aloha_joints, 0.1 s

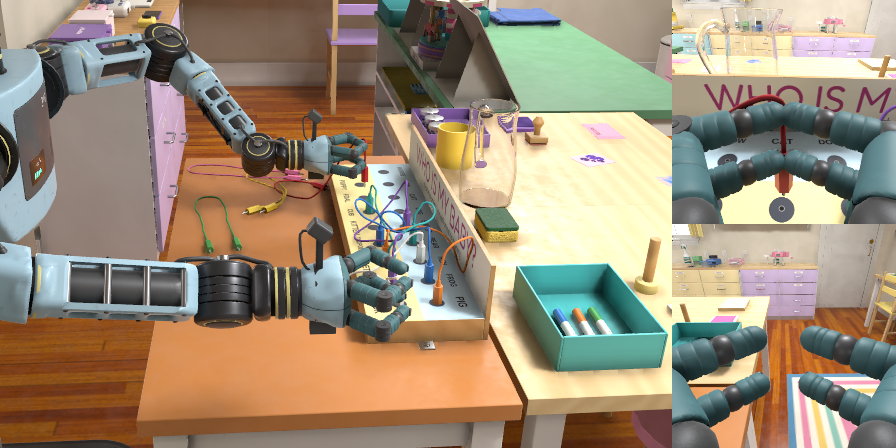R joints 110 84 -123 99 -40 -20 -139, 643 -458 226, 100 0 0, 0 -100 1, 19, tips 19 -18 109, 19 18 109, -19 18 109, -19 -18 109. L joints 95 47 -125 98 -24 -56 -141, 687 243 132, 100 0 -1, 0 -100 1, 0, tips 19 5 109, 19 -6 109, -19 -7 108, -19 7 108. Torso joints 562. Base. Camera 462 -1283 696, 9 90 -42, 100 -9 2
[1.662, 0.826, -2.177, 1.704, -0.417, -0.975, -2.463, 0.00, 0.019, 0.005, 0.109, 0.019, -0.006, 0.109, -0.019, -0.007, 0.108, -0.019, 0.007, 0.108, 1.921, 1.460, -2.141, 1.731, -0.698, -0.347, -2.418, 0.17, 0.019, -0.018, 0.109, 0.019, 0.018, 0.109, -0.019, 0.018, 0.109, -0.019, -0.018, 0.109, 0.562, 0.000, 0.000, 0.000]

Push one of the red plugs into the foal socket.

[1.639, 0.817, -2.179, 1.689, -0.443, -0.983, -2.446, 0.00, 0.019, 0.000, 0.106, 0.019, 0.001, 0.104, -0.019, -0.003, 0.105, -0.019, 0.003, 0.105, 1.921, 1.462, -2.140, 1.732, -0.700, -0.347, -2.417, 0.17, 0.019, -0.018, 0.110, 0.019, 0.017, 0.109, -0.019, 0.018, 0.109, -0.019, -0.019, 0.109, 0.562, 0.000, 0.000, 0.000]
